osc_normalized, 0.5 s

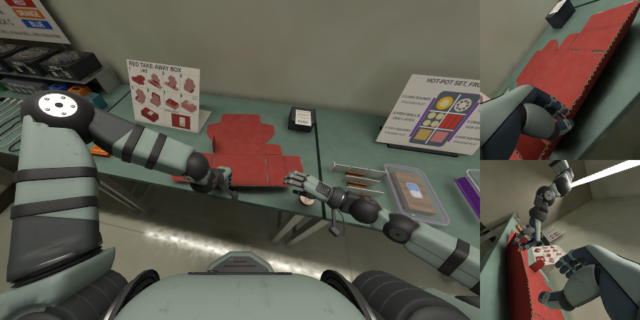R 370 -173 941, 45 54 -71, 31 65 69, 44, tips 13 11 105, 17 68 105, 3 67 105, -10 68 102. L 412 48 875, -5 -6 -100, -96 27 4, 2, tips 14 -31 104, 18 -47 106, 4 -45 105, -10 -41 103. Base. Head 0 54. Camera 126 -2 1430, 59 0 -81, 0 -100 0

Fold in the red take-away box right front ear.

[0.106, 0.051, -0.171, 0.053, -0.042, 0.077, -0.10, 0.000, 0.000, 0.000, 0.000, 0.000, 0.000, 0.000, 0.000, 0.000, 0.000, 0.000, 0.000, 0.133, 0.001, 0.030, 0.000, 0.000, 0.000, 1.00, 0.007, -0.040, -0.040, -0.003, 0.058, -0.043, 0.001, 0.040, -0.027, 0.006, 0.034, -0.018, 0.000, 0.000, 0.000, 0.000, 0.000]
